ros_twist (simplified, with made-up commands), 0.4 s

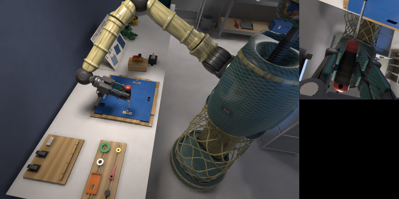R 555 -399 206, -66 65 -38, -70 -72 -2, 32. Base. Camera 828 136 873, -41 -49 -77, -81 59 5

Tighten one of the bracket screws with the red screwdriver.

twist: {linear: {x: 0.044, y: -0.051, z: -0.002}, angular: {x: 0.03, y: 0.03, z: 0.73}}
gripper: {position: 0.001}
cmd_vel: {linear: {x: 0.000, y: 0.000}, angular: {z: 0.000}}
